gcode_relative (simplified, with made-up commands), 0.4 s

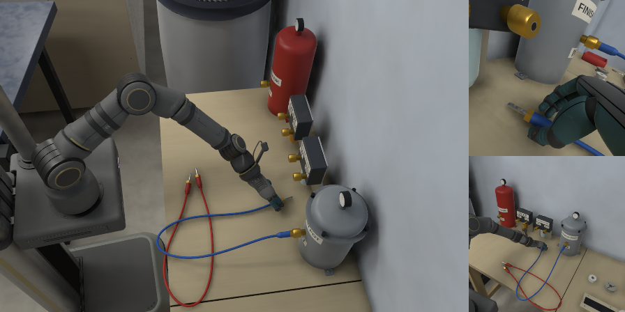R 622 -111 16, 47 -11 -87, 12 -97 19, 24, tips 13 21 105, 18 58 105, 4 58 105. Base. Camera 325 -666 1130, 16 55 -82, 97 -24 3

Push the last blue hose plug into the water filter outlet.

G91 G1 X0.1 Y-0.1 Z-0.2 A-0.1 B0.0 C0.0 S18.6
M100 (thumb) 0.3 4.7 -0.3
M100 (index) -0.4 -3.0 -0.4
M100 (middle) 0.0 -4.1 0.0
